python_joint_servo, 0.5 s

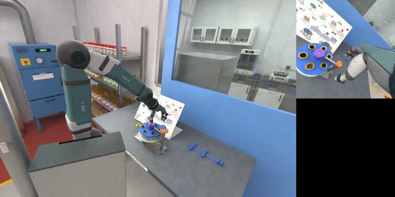R joints 71 -6 136 13 4, 209 -385 259, 4 1 -100, 27 -96 1, 73, tips 15 3 124, 21 90 125, 4 91 126. Torso joints 718. Base. Camera -458 -56 729, 85 -33 -40, -34 -94 5
arm.servo_j([1.244, -0.110, 2.372, 0.225, 0.073])
arm.gripper.move(0.073)
arm.move_thumb(0.015, 0.003, 0.124)
arm.move_index(0.021, 0.090, 0.125)
arm.move_middle(0.004, 0.091, 0.126)
torso.move(0.718)
base.move(0.000, 0.000, 0.000)

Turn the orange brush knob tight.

arm.servo_j([1.217, -0.192, 2.394, 0.301, -0.002])
arm.move_thumb(0.015, 0.002, 0.124)
arm.move_index(0.021, 0.091, 0.125)
